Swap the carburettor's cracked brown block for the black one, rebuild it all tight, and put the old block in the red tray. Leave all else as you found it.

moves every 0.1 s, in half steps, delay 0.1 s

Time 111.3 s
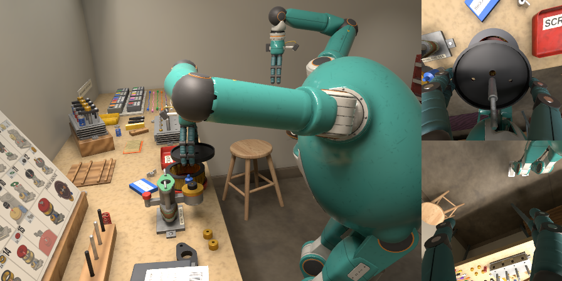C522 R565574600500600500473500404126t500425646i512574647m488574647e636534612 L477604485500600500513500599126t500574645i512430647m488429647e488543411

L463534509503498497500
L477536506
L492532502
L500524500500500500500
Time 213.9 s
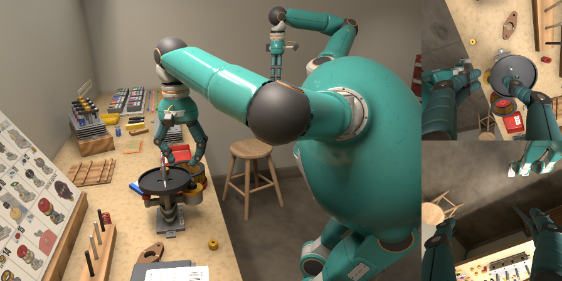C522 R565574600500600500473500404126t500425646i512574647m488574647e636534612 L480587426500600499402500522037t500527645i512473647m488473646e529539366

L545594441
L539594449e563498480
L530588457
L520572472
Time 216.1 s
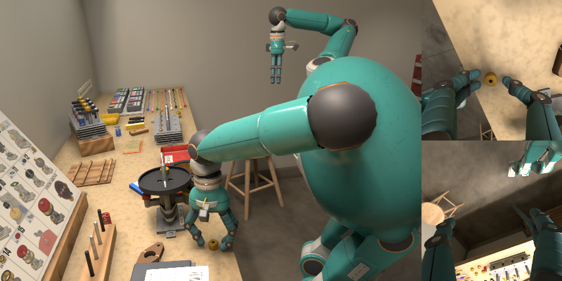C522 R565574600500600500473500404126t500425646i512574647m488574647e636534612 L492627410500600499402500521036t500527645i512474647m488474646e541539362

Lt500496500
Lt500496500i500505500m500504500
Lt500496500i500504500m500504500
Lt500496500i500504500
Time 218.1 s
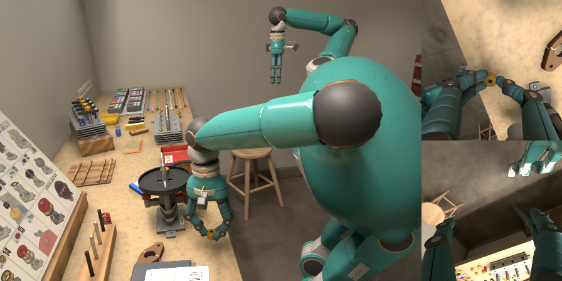C522 R565574600500600500473500404126t500425646i512574647m488574647e636534612 L490617412500600499401500517013t500515645i512485646m488484646e542538362

L464416528502474500500t500489496i500510497m500509497
L461410533502472500500t500487495i500511496m500510497
L458410536500468500500t500487494i500512496m500511496
L454412537500466500500
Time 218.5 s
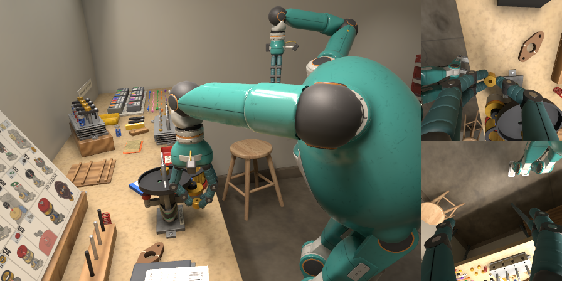C522 R565574600500600500473500404126t500425646i512574647m488574647e636534612 L481598418500600499400500495013t500515645i512486646m488484646e533539364

L450414538500466500500
L448418540500464500500e430498541
L452428539500464500500e437492543
L458442536500468500500e445490543
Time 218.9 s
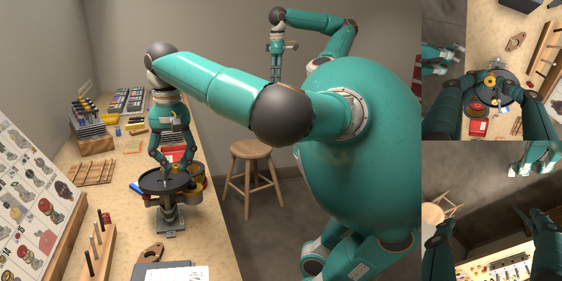C522 R565574600500600500473500404126t500425646i512574647m488574647e636534612 L470580427500600499405500468012t500515645i512486646m488484646e518539372

L466468527500476500500
L474494519500482500500
L484518510500488500500
L493534504
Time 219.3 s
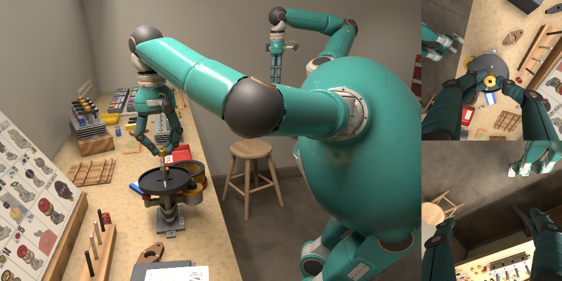C522 R565574600500600500473500404126t500425646i512574647m488574647e636534612 L464578431501600499411500455012t500515645i512486646m488484646e512539378

L498534500
L500524500t500492497i500508497m500507497
L502514500
hold
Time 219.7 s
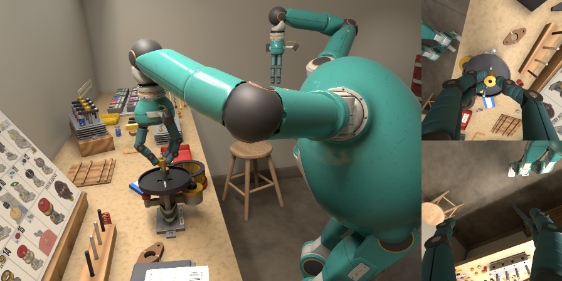C522 R565574600500600500473500404126t500425646i512574647m488574647e636534612 L464583432501600499411500455013t500515645i512486647m488484646e512540377

L500500500
hold
hold
L500516500498500499500
L500532498
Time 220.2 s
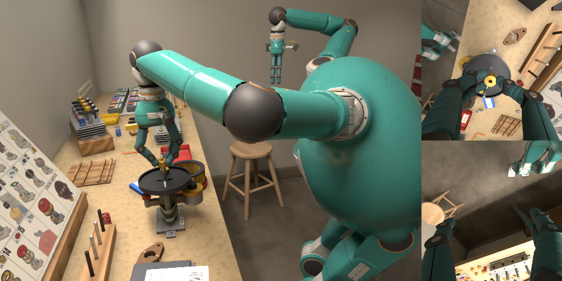C522 R565574600500600500473500404126t500425646i512574647m488574647e636534612 L464585432501600499411500455013t500515645i512486646m488484646e512541377

L500540498495500497500
L500536498
L500528500
L500518500
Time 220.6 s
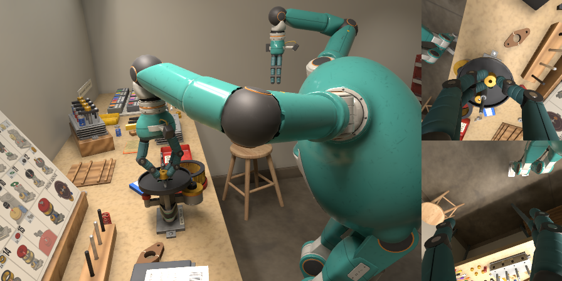C522 R565574600500600500473500404126t500425646i512574647m488574647e636534612 L464592431502600496411500455013t500515645i512486646m488484646e512543377

L500512500
L502510500
L500506500
hold
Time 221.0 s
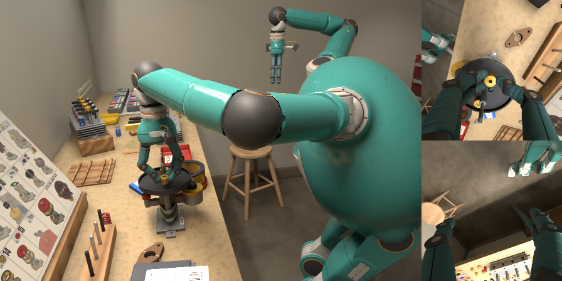C522 R565574600500600500473500404126t500425646i512574647m488574647e636534612 L464595431502600496411500455013t500515645i512486646m488484646e512543376

L500500500
hold
L500500500
L500508500
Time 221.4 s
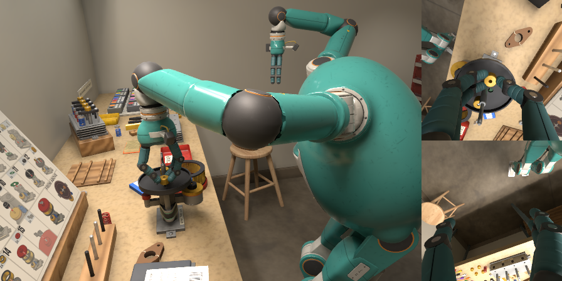C522 R565574600500600500473500404126t500425646i512574647m488574647e636534612 L464595431502600496411500455013t500515645i512486646m488484646e512543376

L500514500500506500500
L500510500500542500500
L498504500500580500500
L499502502500596500500t500490497
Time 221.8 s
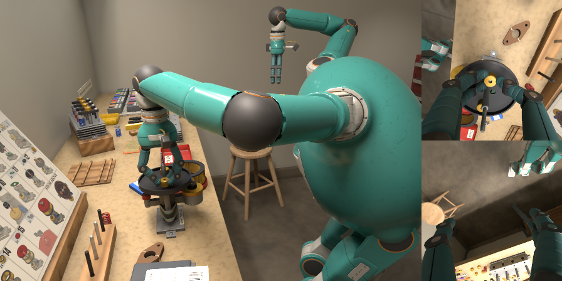C522 R565574600500600500473500404126t500425646i512574647m488574647e636534612 L464596431501600496401501484013t500515645i512486646m488484646e512544376

L500502502500600500500t500489495i500510496m500509497e502498500
L500502502500602500500t500487495i500511496m500510497
L500502502500594500500
L500502500500558500500
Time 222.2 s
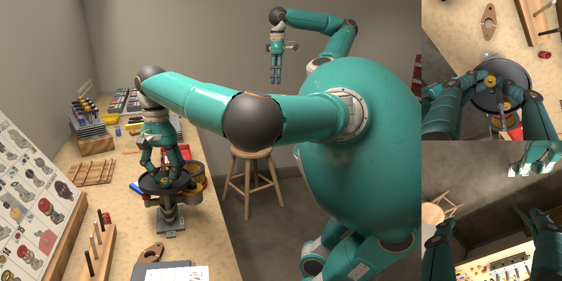C522 R565574600500600500473500404126t500425646i512574647m488574647e636534612 L464596432499600496416501554012t500515645i512486646m488485646e512544376

hold
L500502500500504500500
hold
hold
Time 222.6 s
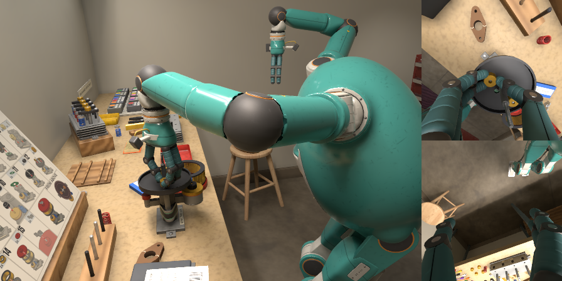C522 R565574600500600500473500404126t500425646i512574647m488574647e636534612 L464596432499600497422501562014t500516645i512486646m488484646e512544376

Lt500490496i500508497m500508497
Lt500497499i500503499m500503499
Lt500501500i500499500m500499500
Lt500502500i500498500m500498500
Lt500503500i500497500m500497500
Lt500504500i500496500m500496500
Lt500507500i500491500m500492500
Li500493500m500494500
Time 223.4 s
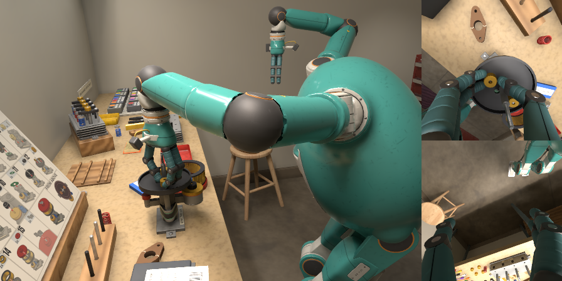C522 R565574600500600500473500404126t500425646i512574647m488574647e636534612 L464597432499600497421501562023t500521645i512481646m488480646e512544376

Lm500497500
Lm500500501
L500500500500492500500
L500500498500458500500
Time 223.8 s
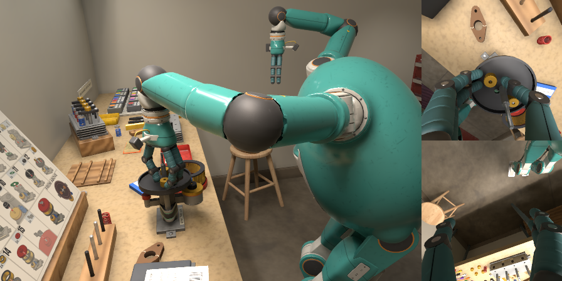C522 R565574600500600500473500404126t500425646i512574647m488574647e636534612 L464597432499600497420501560031t500524645i512477646m488476647e512544376

L500500498502420501500
L500502500504404501500
L500500498503400497500e504492499
L495496495506400476500
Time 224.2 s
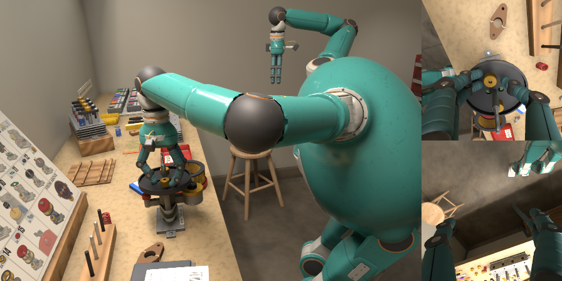C522 R565574600500600500473500404126t500425646i512574647m488574647e636534612 L464597431501600498400501498031t500525645i512476646m488477647e512544375

L494490493512406460500
L519494487511442470500
L545498482503480489500
L537498499
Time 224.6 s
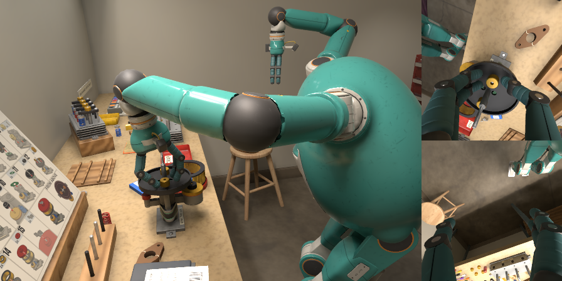C522 R565574600500600500473500404126t500425646i512574647m488574647e636534612 L469596429519598509413521455031t500525645i512476646m488477647e514544374

L509498520
L488502526
L482500525
L488500532t500497500
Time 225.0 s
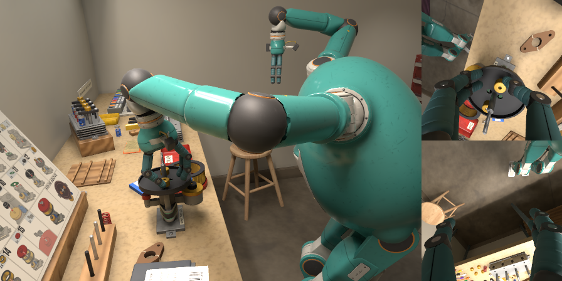C522 R565574599500600500474500404126t500425646i512574647m488574647e636534612 L468595431519598508414520454036t500530646i512476646m488477647e512544376

L494500534t500494499
L494500533t500490499
L489500523t500488498
L482500486t500490498
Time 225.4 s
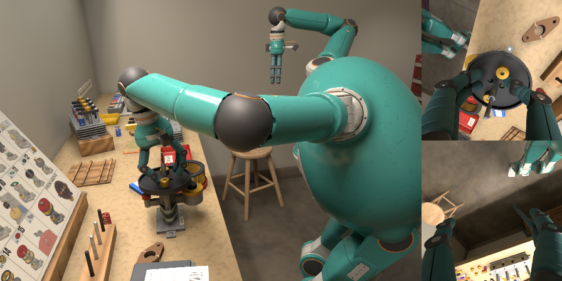C522 R565574600500600500473500404126t500425646i512574647m488574647e636534612 L466595438519598508413521455031t500525646i512476646m488477647e508545379

L483502451t500497499
L516502448t500502500
L546500470
L535498499t500503501
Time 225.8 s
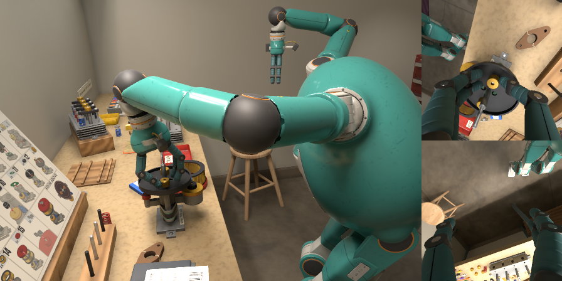C522 R565574600500600500473500404126t500425646i512574647m488574647e636534612 L469596429519598509413521456029t500523645i512476646m488477647e514544374

L507500521
L488500526
L482500525
L488502532
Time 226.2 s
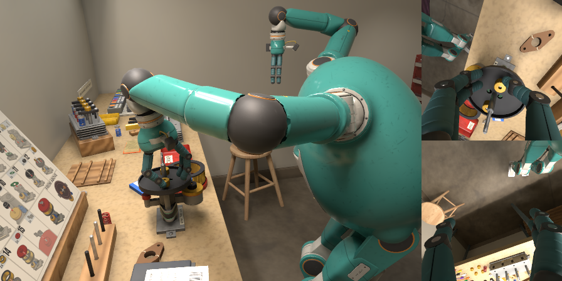C522 R565573599500600500474500404126t500425646i512574647m488574647e636534612 L468595431519598508413520454035t500529646i512476646m488477647e512544376

L495502536t500495499
L494500534t500491498
L489500523t500489498
L482500488t500490498e497494505
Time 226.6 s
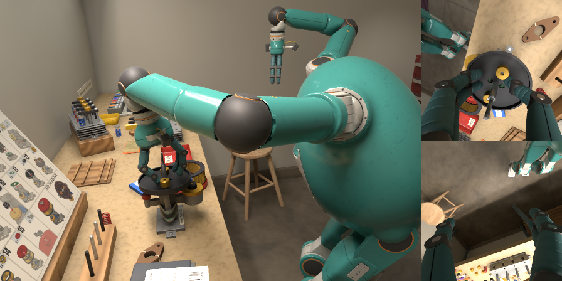C522 R565574600500600500473500404126t500425646i512574647m488574647e636534612 L466596438519598508413520455031t500525646i512476646m488477647e508546379

L484500453t500497499
L514500449t500501500
L543502468t500503501
L535500499
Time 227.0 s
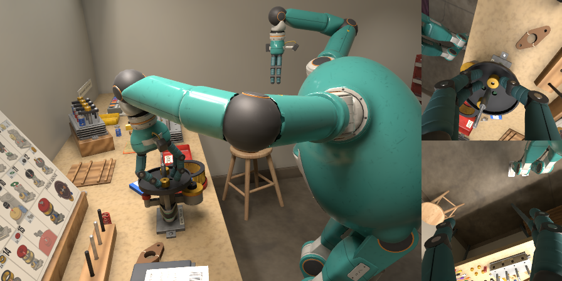C522 R565574600500600500473500404126t500425646i512574647m488574647e636534612 L469596429519598508413521456029t500523645i512476646m488477647e514544374

L507498521
L490500525t500501500
L482500527
L488500532t500497499
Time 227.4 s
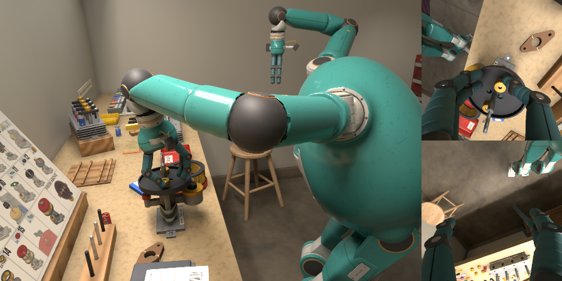C522 R565574599500600500474500404126t500425646i512574647m488574647e636534612 L468595431519598508413520454036t500529646i512476646m488477647e512544376

L494500534t500494499
L494500534t500491498
L490500525t500489498
L482500486t500490498
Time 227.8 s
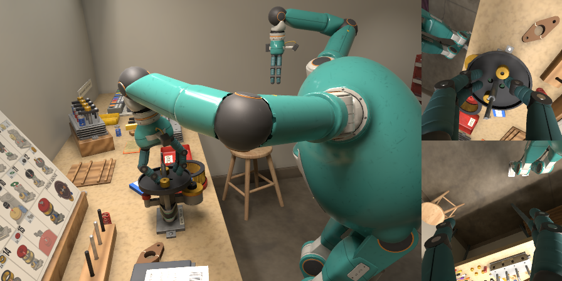C522 R565574600500600500473500404126t500425646i512574647m488574647e636534612 L466595438519598508413520455031t500525645i512476646m488477647e508545379

L477502452t500497500
L486502460t500501501
L496500484t500503501
hold
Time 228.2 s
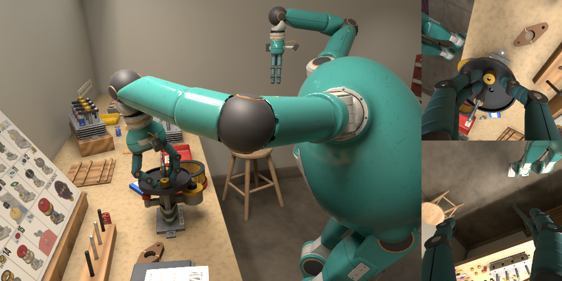C522 R565574599500600500473500404126t500425646i512574647m488574647e636534612 L463596431519598509413521456029t500523645i512476646m488477647e509545378

hold
L529500491
L552500485
L537500499
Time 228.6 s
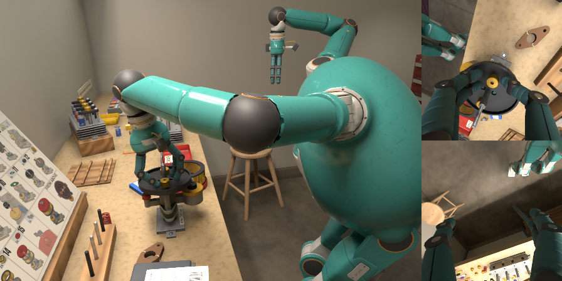C522 R565574600500600500473500404126t500425646i512574647m488574647e636534612 L469596429519598508413521456030t500524646i512476646m488477647e514544374

L507500519
L488500526
L482500527
L488500532
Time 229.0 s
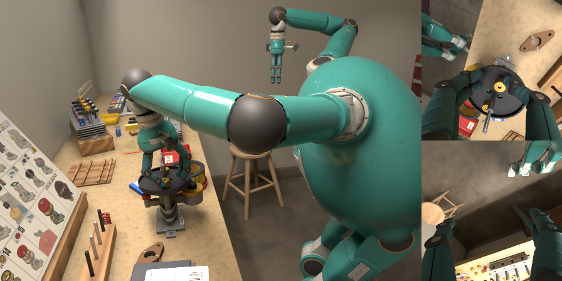C522 R565574599500600500474500404126t500425646i512574647m488574647e636534612 L468595431519598508413520454036t500530646i512476646m488477647e512544376

L496500534t500494499
L496500532t500491498
L489500523t500489498
L482500488t500490498
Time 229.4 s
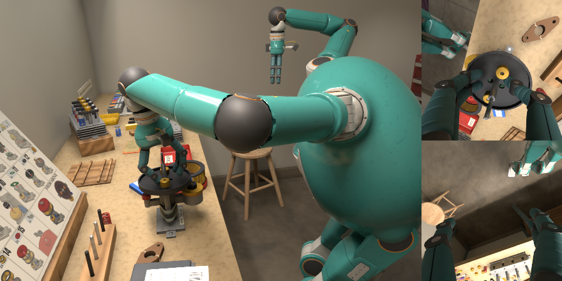C522 R565574600500600500473500404126t500425646i512574647m488574647e636534612 L466595438519598508413520455031t500525645i512476646m488477647e507545379

L484500453t500497499
L514502449t500501500
L543502468t500503501
L535498499
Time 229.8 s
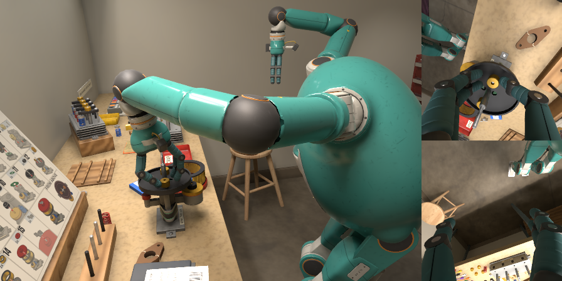C522 R565574600500600500473500404126t500425646i512574647m488574647e636534612 L469596429519598509413521456029t500523645i512476646m488477647e514544374

L509498520
L490500525t500501500
L482500525e482496517
L486502533t500497499e482496517
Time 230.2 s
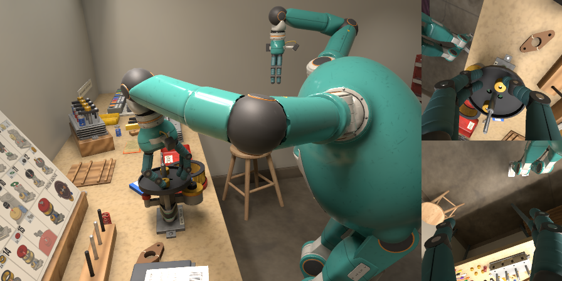C522 R565574599500600500474500404126t500425646i512574647m488574647e636534612 L468595431519598508413520454035t500529646i512476646m488477647e512544376

L495502536t500494499e481504515
L494500534t500491498e481506515
L489500523t500489498
L482500486t500490498
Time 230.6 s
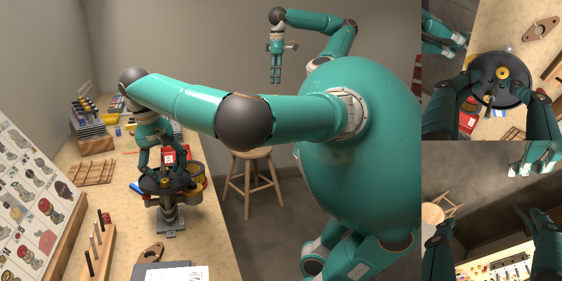C522 R565574600500600500473500404126t500425646i512574647m488574647e636534612 L466595438519598508413521456031t500525645i512476646m488477647e508545379

L483500451t500497500
L514500449t500502501
L544500470
L535500499
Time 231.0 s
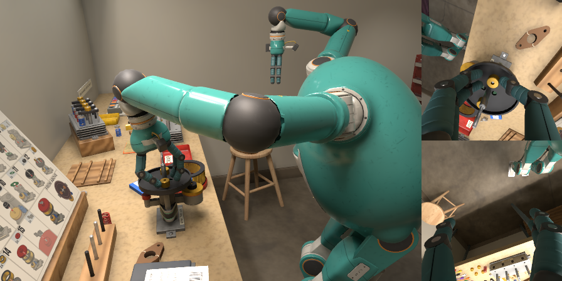C522 R565574599500600500473500404126t500425646i512574647m488574647e636534612 L469595429519598509413521456029t500523645i512476646m488477647e514544374

L509500520
L490500525t500501500
L482500527
L488502532t500497499
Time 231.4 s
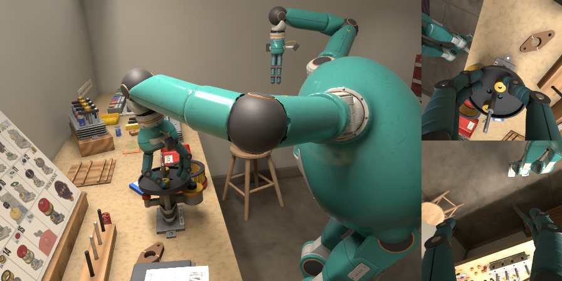C522 R565573599500600500474500404126t500425646i512574647m488574647e636534612 L468595431519598508413520454036t500529646i512476646m488477647e512544376

L494502534t500494499
L494500534t500491498
L488500526t500489498
L482498488t500490498
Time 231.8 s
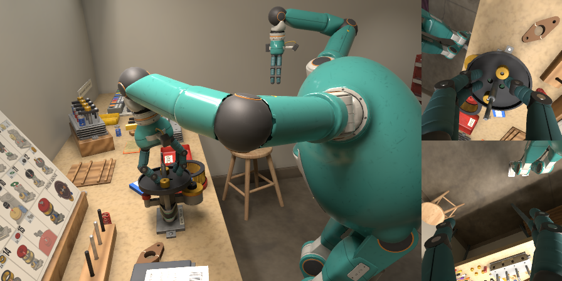C522 R565574600500600500473500404126t500425646i512574647m488574647e636534612 L466596438519598508413521455031t500525645i512476646m488477647e507545379

L483498451t500497500
L514500449t500501501
L544502470t500503501
L537500499
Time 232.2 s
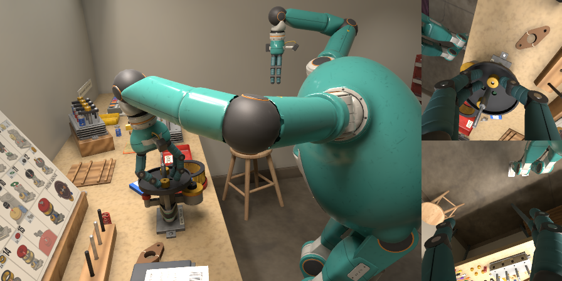C522 R565574599500600500473500404126t500425646i512574647m488574647e636534612 L469596429519598509413521456029t500523645i512476646m488477647e514544374

L509500520
L488500526t500501500
L482500525
L488500532t500497499
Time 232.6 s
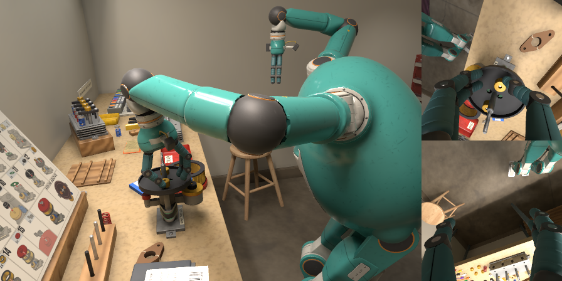C522 R565573599500600500474500404126t500425646i512574647m488574647e636534612 L468595431519598508413520454036t500529646i512476646m488477647e512545376

L494500534t500494499
L494502534t500491498e480498520
L490500525t500489498
L482500488t500490498
